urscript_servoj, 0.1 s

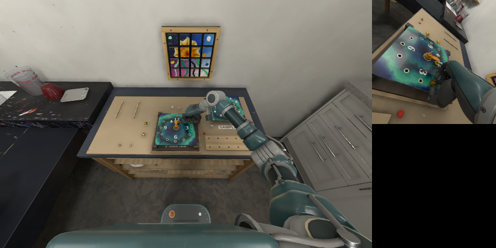R joints 43 26 -44 79 73 -72 -48, 570 -35 863, 0 1 -100, 20 98 1, 14, tips 17 26 106, 17 67 107, 6 43 74, -10 40 66, -21 39 59. Torso joints 743. Base. Head 0 54. Camera 127 -3 1454, 59 0 -81, 0 -100 0
servoj([0.7580, 0.4517, -0.7740, 1.3841, 1.2670, -1.2561, -0.8393])
rq_move(217)
set_thumb([0.017, 0.026, 0.106])
set_index([0.017, 0.067, 0.107])
set_middle([0.006, 0.043, 0.074])
set_ring([-0.010, 0.040, 0.066])
set_little([-0.021, 0.039, 0.059])
set_torso([0.743])
set_base([0.000, 0.000, 0.0000])
set_head([-0.0014, 0.9410])

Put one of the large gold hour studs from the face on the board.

servoj([0.7526, 0.4488, -0.7754, 1.3753, 1.2651, -1.2480, -0.8488])
rq_move(214)
set_thumb([0.017, 0.026, 0.107])
set_index([0.018, 0.069, 0.108])
set_ring([-0.010, 0.040, 0.065])
set_little([-0.021, 0.038, 0.059])
